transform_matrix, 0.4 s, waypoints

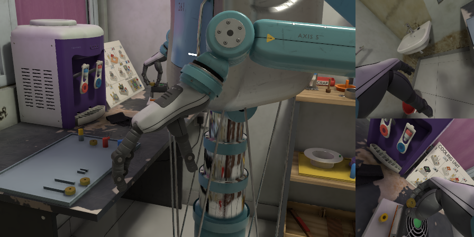R -20 -617 842, -1 0 -100, 69 -72 -1, 26, tips 15 26 124, 24 67 125, 6 67 125. L 350 340 922, 0 0 -100, -100 0 0, 96, tips 15 12 123, 21 -106 124, 4 -106 125. Base. Camera 533 788 1163, -41 -86 -31, -90 43 2
right matrix: 0.720 0.694 -0.009 -0.020 0.694 -0.720 0.004 -0.617 -0.004 -0.009 -1.000 0.842; gripper: 0.026; thumb: 0.015 0.026 0.124; index: 0.024 0.067 0.125; middle: 0.006 0.067 0.125
left matrix: 0.000 -1.000 0.000 0.350 -1.000 0.000 0.000 0.340 0.000 0.000 -1.000 0.922; gripper: 0.096; thumb: 0.015 0.012 0.123; index: 0.021 -0.106 0.124; middle: 0.004 -0.106 0.125
base: 0.000 0.000 0.000

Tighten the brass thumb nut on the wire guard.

right matrix: 0.166 0.986 -0.004 -0.018 0.986 -0.166 0.001 -0.619 0.000 -0.004 -1.000 0.842; thumb: 0.015 0.026 0.125; middle: 0.006 0.068 0.125
left matrix: 0.000 -1.000 0.000 0.350 -1.000 0.000 0.000 0.340 0.000 0.000 -1.000 0.921
